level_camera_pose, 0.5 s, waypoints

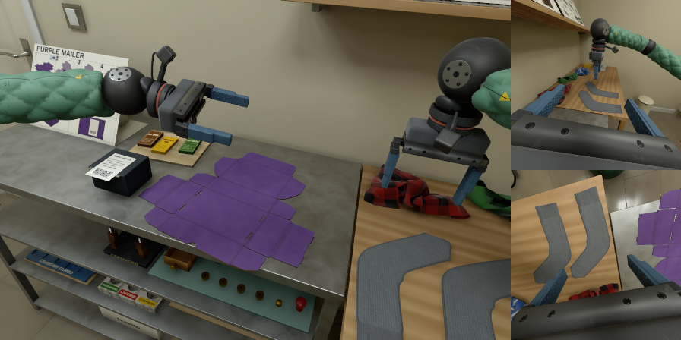R 313 324 426, 0 100 -2, -94 1 34, 110. L -27 240 506, 97 12 -20, -21 17 -96, 110. Base. Camera 563, 3 57 82, 100 -5 0
R578581357500600498406501534110 L493560376597512480479517404110 B500500500

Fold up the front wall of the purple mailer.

L501555400597497526521452415110
